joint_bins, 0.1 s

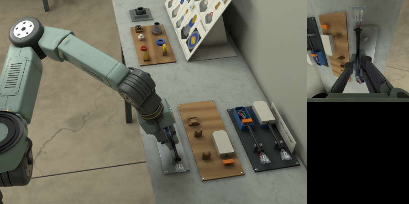R joints -83 106 77 133 90 77 36, 648 95 50, 39 6 -92, -92 1 -39, 7. Torso joints 553. Camera 456 -633 909, 14 71 -69, 98 -19 0

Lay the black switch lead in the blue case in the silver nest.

128 128 128 129 129 127 128 0 128
